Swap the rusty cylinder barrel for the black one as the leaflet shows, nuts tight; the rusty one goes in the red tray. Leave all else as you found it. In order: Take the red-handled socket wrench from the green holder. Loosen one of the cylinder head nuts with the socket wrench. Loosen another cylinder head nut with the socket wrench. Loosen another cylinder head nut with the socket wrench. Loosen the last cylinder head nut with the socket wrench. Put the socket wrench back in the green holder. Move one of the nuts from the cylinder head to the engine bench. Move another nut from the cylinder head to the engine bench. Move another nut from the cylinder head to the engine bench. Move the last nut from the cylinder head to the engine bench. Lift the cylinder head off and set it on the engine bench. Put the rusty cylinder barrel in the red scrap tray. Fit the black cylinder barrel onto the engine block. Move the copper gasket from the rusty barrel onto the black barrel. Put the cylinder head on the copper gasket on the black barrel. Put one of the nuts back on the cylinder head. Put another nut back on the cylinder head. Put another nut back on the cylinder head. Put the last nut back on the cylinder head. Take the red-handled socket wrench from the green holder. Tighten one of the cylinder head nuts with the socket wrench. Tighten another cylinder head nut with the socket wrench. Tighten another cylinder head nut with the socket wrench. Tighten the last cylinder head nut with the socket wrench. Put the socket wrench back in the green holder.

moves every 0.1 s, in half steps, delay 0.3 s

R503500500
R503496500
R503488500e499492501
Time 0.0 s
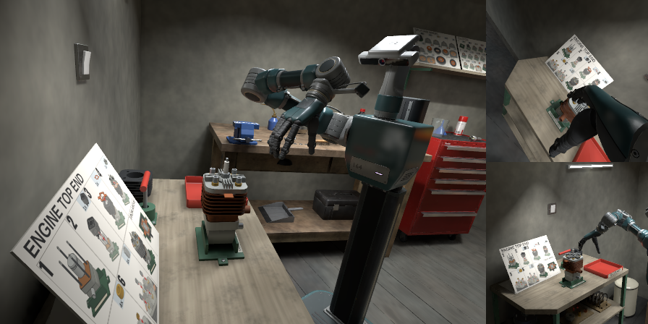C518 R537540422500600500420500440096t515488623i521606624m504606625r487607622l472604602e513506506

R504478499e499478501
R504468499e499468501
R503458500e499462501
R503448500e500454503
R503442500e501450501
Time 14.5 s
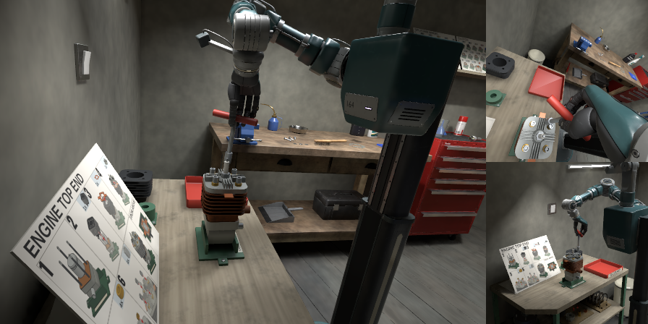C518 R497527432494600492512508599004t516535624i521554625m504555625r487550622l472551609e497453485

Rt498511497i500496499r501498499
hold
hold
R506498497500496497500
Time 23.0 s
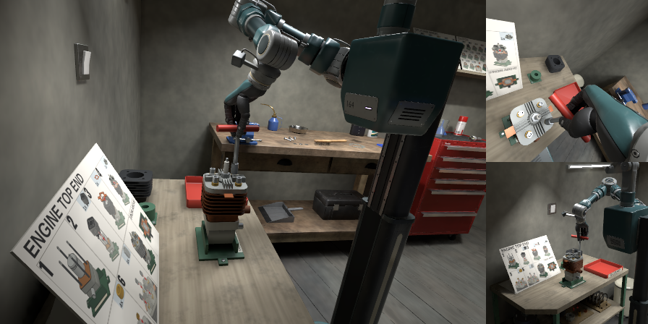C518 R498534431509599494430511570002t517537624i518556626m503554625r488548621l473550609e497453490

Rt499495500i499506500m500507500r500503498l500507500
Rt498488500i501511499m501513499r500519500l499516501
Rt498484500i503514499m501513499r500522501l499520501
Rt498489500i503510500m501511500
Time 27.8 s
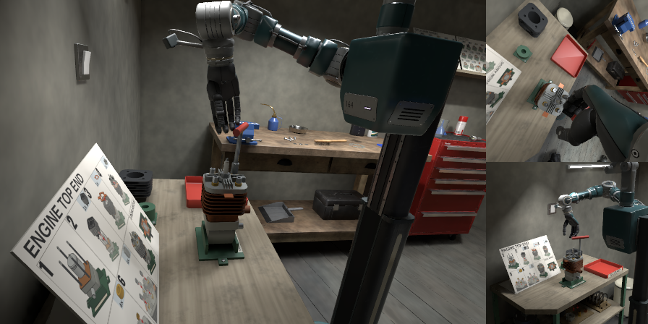C518 R494527412522586455500546589038t515520624i521573625m504574625r488574621l473575609e496457490

R509498619499518499500
R446500602499516499500e532516605
R403502563501516499500e517514556
R387500495503516500500e490508484
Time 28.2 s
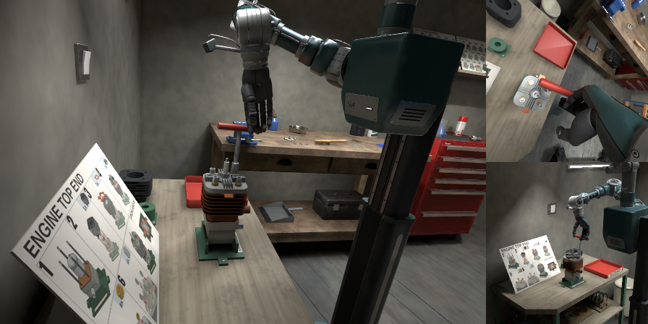C518 R506526428516586452511547588038t515520624i521572625m504573625r488574621l473575609e500456507

R399500439503518500500e472506433
R450500396501518501500e467500405
R508498384500516503500e475494405
R570496411500516503500e489488436
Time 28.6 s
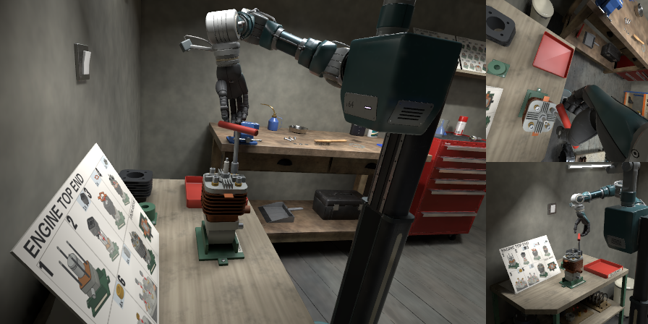C518 R487526433512586450521547586038t515520624i521573625m504574625r488574621l473575609e501458512

R608496457499518501500e500486477
R611496524499518501500e513482534
R590498577499518499500e525488581
R537498611499516499500
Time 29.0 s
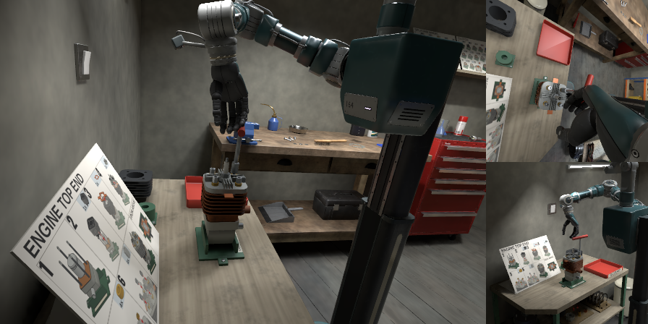C518 R494526413504586450532546583038t515520624i521573625m504574625r488574621l473575609e496456493

R481500616499516499500
R425500578501516499500
R403502526507516499500i500501500
R445512483533514496500e472486427
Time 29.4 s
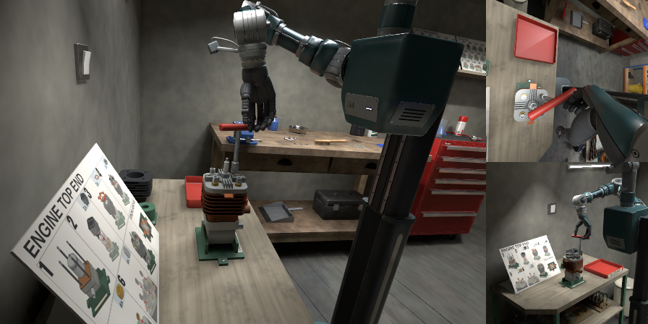C518 R504526430498586449541547578038t515520624i521572625m504573625r488574621l473575609e501455507

R509520463557510493500e462470370
R549522459572506492500
R553524466569506492500
R534516481545504495500
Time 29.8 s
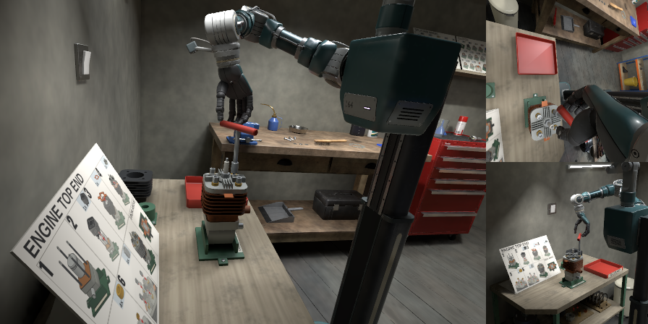C518 R491529434497594467551530581038t515520624i521573625m504574625r488574621l473575609e499455503

hold
hold
hold
hold
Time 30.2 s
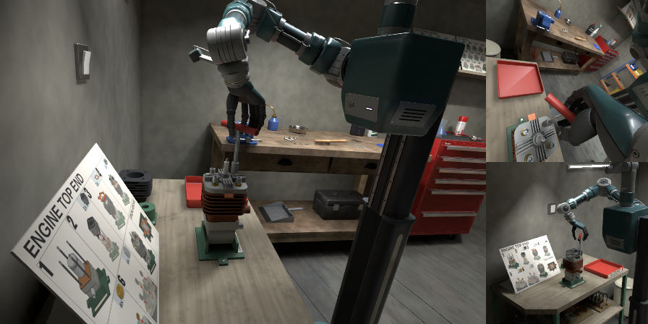C518 R499532430500600501554499584038t515520624i521573625m504574625r488574621l473575609e496454481

hold
R502500493
R503502494
hold
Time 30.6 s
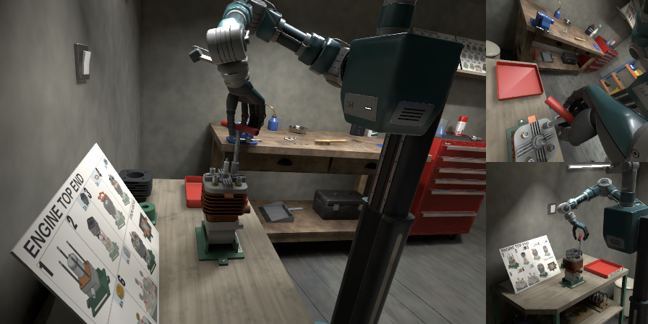C518 R499532431500600500554500584038t515520624i521573625m504574625r488574621l473575609e496454481

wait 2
Rt500504500i500495500m500495500r500495500l500496500
hold
Rt500504500i500495500m500495500r500495500l500496500
Rt500504500i500495500m500495500r500495500l500495500
